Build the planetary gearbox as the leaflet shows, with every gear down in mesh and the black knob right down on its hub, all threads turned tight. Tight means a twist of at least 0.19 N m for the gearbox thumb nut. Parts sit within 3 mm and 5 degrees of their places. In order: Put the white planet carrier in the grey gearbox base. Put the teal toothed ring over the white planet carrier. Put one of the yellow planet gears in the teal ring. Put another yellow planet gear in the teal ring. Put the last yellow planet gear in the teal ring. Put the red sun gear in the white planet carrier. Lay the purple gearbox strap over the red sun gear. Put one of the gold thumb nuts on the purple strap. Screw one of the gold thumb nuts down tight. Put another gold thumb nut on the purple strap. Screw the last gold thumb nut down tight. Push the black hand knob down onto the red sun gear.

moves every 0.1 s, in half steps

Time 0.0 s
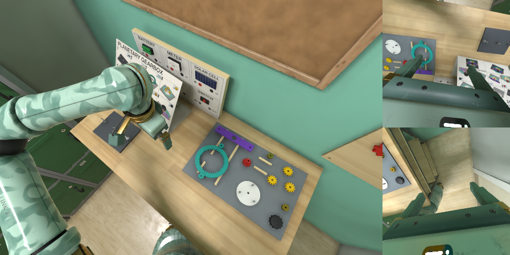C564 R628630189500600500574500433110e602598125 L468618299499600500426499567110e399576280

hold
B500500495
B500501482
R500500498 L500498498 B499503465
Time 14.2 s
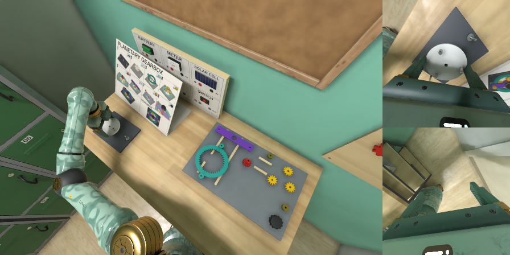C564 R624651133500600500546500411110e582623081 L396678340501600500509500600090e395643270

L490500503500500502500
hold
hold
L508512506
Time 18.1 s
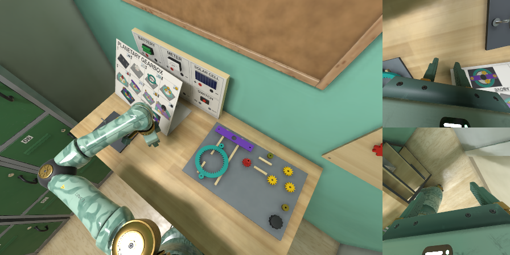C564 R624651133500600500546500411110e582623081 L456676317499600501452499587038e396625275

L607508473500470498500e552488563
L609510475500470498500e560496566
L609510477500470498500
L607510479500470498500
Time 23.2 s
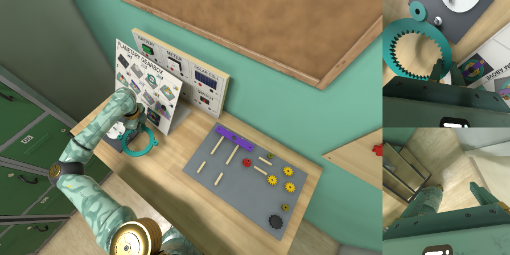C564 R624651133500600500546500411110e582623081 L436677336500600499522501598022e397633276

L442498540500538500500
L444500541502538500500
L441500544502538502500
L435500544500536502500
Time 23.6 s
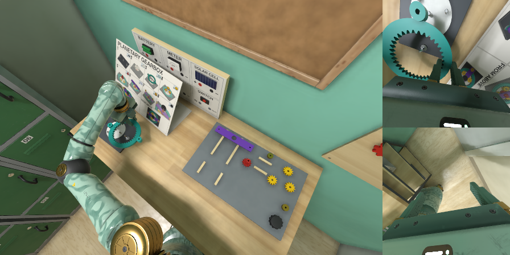C564 R624651133500600500546500411110e582623081 L423677345500600499548500588022e399637278

L427504547500528500500e519520521
L425508545502520500500e526520524
L438508534
L459504521
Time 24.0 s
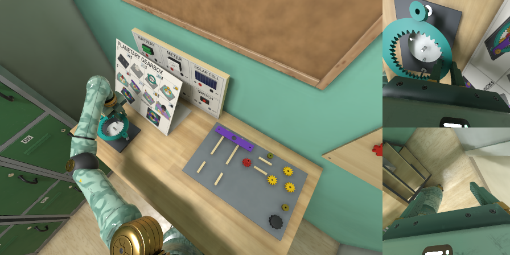C564 R624651133500600500546500411110e582623081 L410678352501600499558500581022e403640282

L481500509
L494498504
hold
hold
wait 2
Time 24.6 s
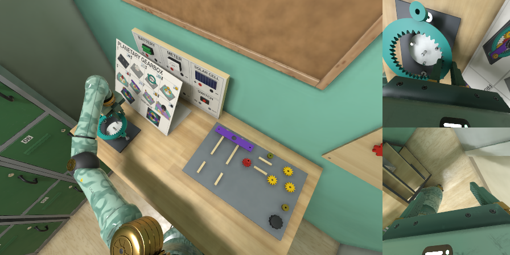C564 R624651133500600500546500411110e582623081 L408679354500600500558500582022e404640283

L500504500
L500510502
L500514500
L500516500
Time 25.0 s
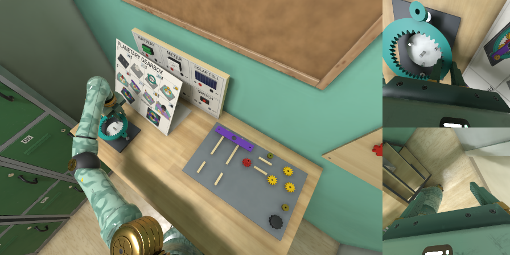C564 R624651133500600500546500411110e582623081 L408681354500600500558500582022e404641283

hold
L498504500
hold
hold
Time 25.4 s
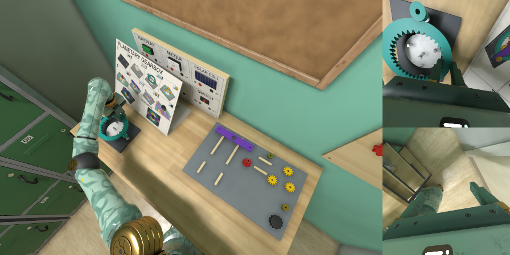C564 R624651133500600500546500411110e582623081 L408682354500600500558500582022e404641283

L500512498
L500526498
L498534498
L498532500500500500510
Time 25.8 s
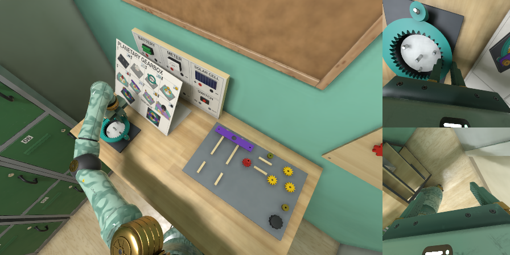C564 R624651133500600500546500411110e582623081 L408688354500600500558500582022e404643282

L498520500500500500508e504514500
hold
hold
hold
hold
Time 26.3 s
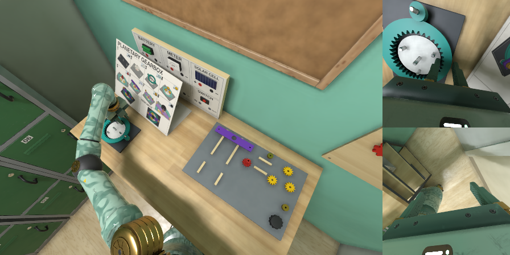C564 R624651133500600500546500411110e582623081 L408690354500600500558500582030e404645282

L500490500
L500478500
L502456500
L506442496500500500522
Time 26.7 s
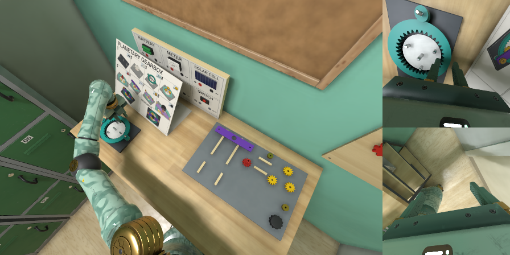C564 R624651133500600500546500411110e582623081 L408683354500600500558500582030e404643283

L531438480
L560446462500498500500e481478481
L581466447e476486475
L592488438498496500500e478490475
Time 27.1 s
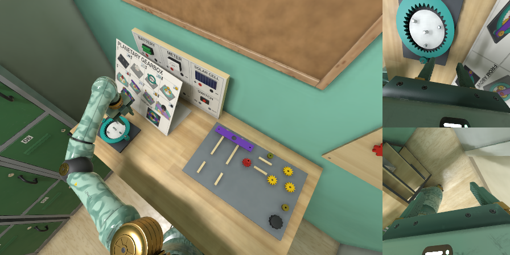C564 R624651133500600500546500411110e582623081 L421674345499600501557500582052e400638279

L596498436498496498500e483486481
L598500436498496498500e489486489
L598500436498496498500e494484494
L600500436498496498500e502482506
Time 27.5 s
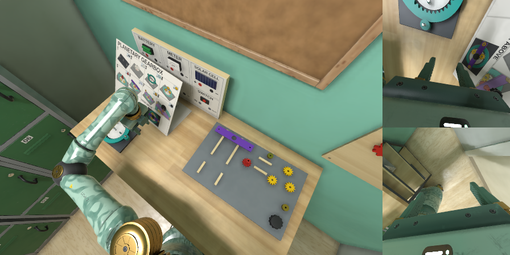C564 R624651133500600500546500411110e582623081 L441674332499600501554500584052e397636276

L600500436e505482510
L598500436498496498500e515482521
L600500436e524484531
L602500436498496498500e528484536
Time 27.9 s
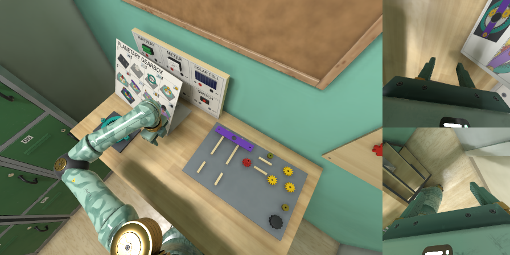C564 R624651133500600500546500411110e582623081 L462674318499600500552500585052e400632280

L602500438e541484546
L603502442500496498500e549488551
L607502443500496498500
L607502447
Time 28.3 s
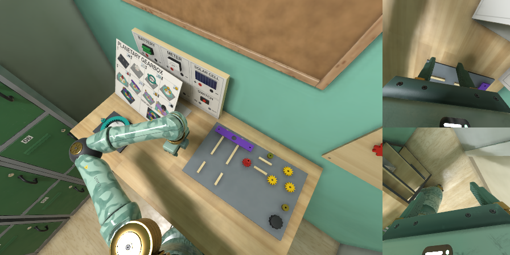C564 R624651133500600500545500411110e582623081 L483675306499600501550500587052e411628291

L609504449498496498500
L611504453
L612504457500496498500
L614504459500496498500
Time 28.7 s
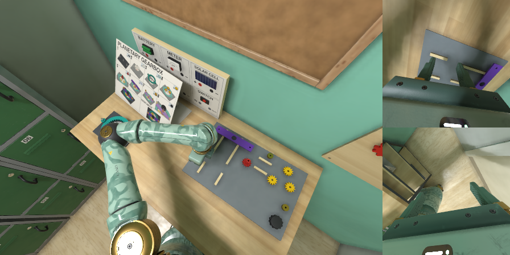C564 R624651133500600500546500411110e582623081 L506676297499600500548500588052e431627303

L616504463500496498500
L614504467
L614506467500496498500
L616506467e621496505
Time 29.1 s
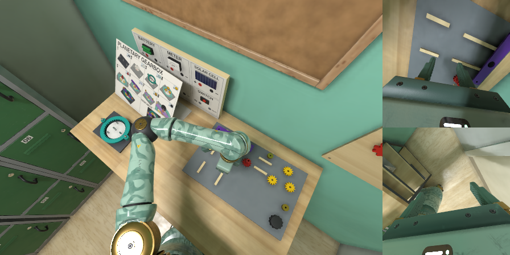C564 R624651133500600500546500411110e582623081 L529677290499600500546501589052e457628309

L616506467500496498500
L614504469
L614506469500496498500
L614506469502496498500
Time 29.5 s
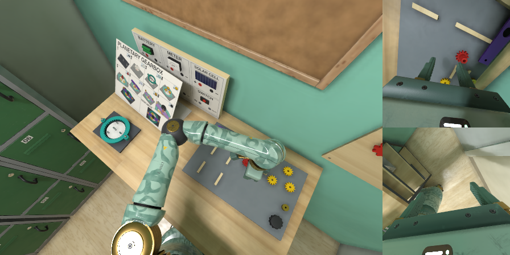C564 R624651133500600500546500411110e582623081 L553678283499600499543501590052e482627306

L614506469502496498500
L610508469
L597524474502496498500
L577540479
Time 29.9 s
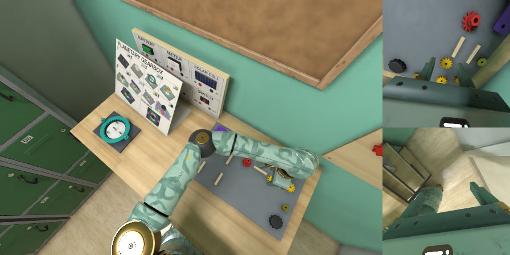C564 R624651133500600500546500411110e582623081 L575682278498600500541501591052e503628296

L545544487
L518538497
L502522500
hold
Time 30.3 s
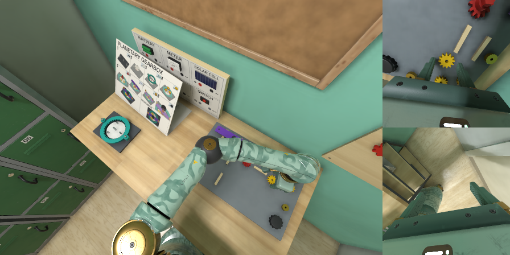C564 R624651133500600500546500411110e582623081 L579689276499600500541500591052e508633293

hold
hold
L496502502
L494504502
L496510500500502500500
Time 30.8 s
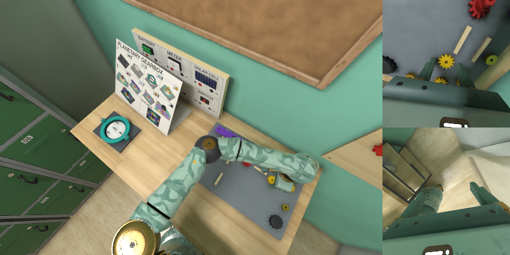C564 R624651133500600500546500411110e582623081 L578689277500600500541500591052e508633293

L498514500
hold
hold
hold
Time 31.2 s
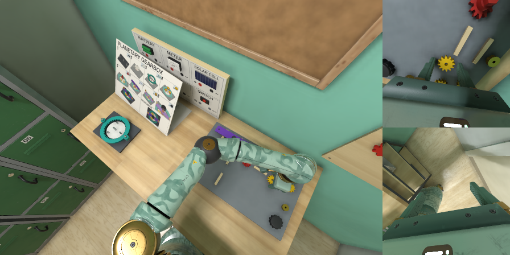C564 R624651133500600500546500411110e582623081 L578691277500600500542500591052e508635293

L500498498500500500473
hold
L498500500
hold
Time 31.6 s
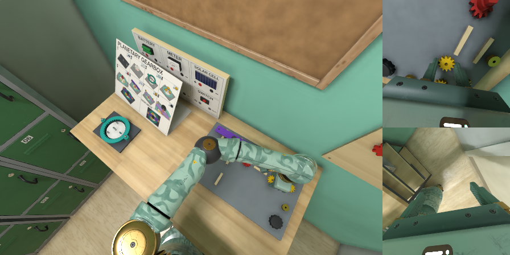C564 R624651133500600500546500411110e582623081 L578691277500600500542500591039e508635293

hold
hold
L500488500
L500476500
L500456498
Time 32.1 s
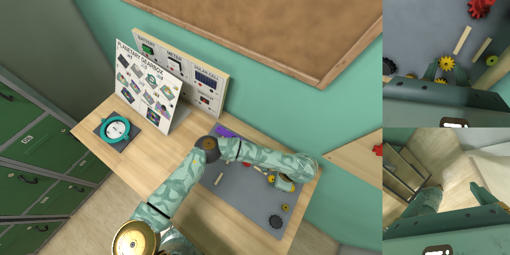C564 R624651133500600500546500411110e582623081 L578690277500600500542500591039e508633293

L494442500
L469436510
L437442522498498500500
L410462532
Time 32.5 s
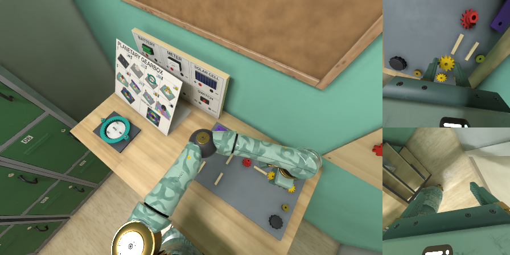C564 R624652133500600500546500411110e582623081 L572677279500600500541499591039e502627297

L394484536
L388498537
L388500537
L388500539
